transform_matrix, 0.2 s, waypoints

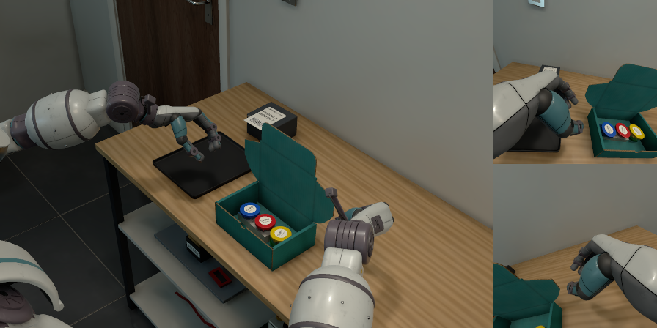R 888 -236 173, 27 72 -64, 94 -35 0, 29, tips 21 33 153, 30 83 154, 6 83 155. L 798 205 166, 17 -67 -72, -97 -23 -2, 42, tips 21 -28 153, 29 -90 154, 6 -89 154. Base. Camera -7 -922 1153, 51 61 -60, 77 -64 0
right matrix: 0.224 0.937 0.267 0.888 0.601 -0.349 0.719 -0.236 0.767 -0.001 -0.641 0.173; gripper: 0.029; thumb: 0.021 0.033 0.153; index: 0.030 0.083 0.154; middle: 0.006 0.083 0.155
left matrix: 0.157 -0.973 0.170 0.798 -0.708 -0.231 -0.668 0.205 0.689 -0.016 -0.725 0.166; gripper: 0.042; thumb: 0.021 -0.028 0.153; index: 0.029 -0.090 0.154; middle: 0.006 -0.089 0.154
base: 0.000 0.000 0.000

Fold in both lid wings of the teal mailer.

right matrix: 0.224 0.937 0.267 0.888 0.601 -0.349 0.719 -0.236 0.767 -0.001 -0.642 0.173; gripper: 0.030
left matrix: 0.172 -0.966 0.193 0.818 -0.683 -0.258 -0.683 0.209 0.709 -0.014 -0.705 0.169; gripper: 0.043; index: 0.029 -0.088 0.154; middle: 0.005 -0.089 0.154
